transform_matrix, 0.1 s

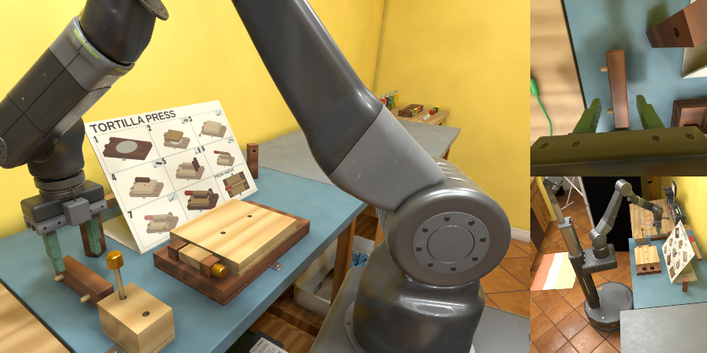R 591 113 79, 0 0 -100, -12 -99 0, 53. Base. Camera 75 403 429, 43 -82 -37, -88 -47 2
matrix: 0.992 -0.124 -0.004 0.591 -0.124 -0.992 0.000 0.113 -0.004 0.000 -1.000 0.079; gripper: 0.053
base: 0.000 0.000 0.000

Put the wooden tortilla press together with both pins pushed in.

matrix: 0.992 -0.124 -0.004 0.591 -0.124 -0.992 0.000 0.113 -0.004 0.000 -1.000 0.075
